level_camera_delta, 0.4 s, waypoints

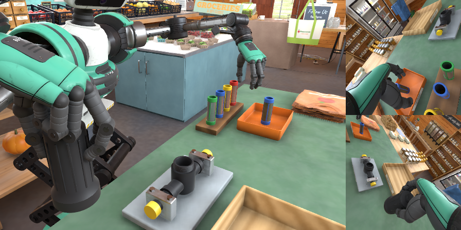R -124 168 272, 0 100 1, 100 0 5, 40, tips 14 19 124, 24 73 125, 6 73 125, -10 43 56, -22 42 51. L 260 281 889, 1 100 0, -40 1 92, 62, tips 15 -8 124, 23 -85 125, 6 -85 125, -10 -41 66, -21 -40 59. Base. Camera 441, 0 42 91, 100 0 0

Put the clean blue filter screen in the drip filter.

R500500500500500500486t505537488i498480495m500483494r500499500l500500500 L421507512500504501501t500501500i500499500m500500500l500501501 B500500500
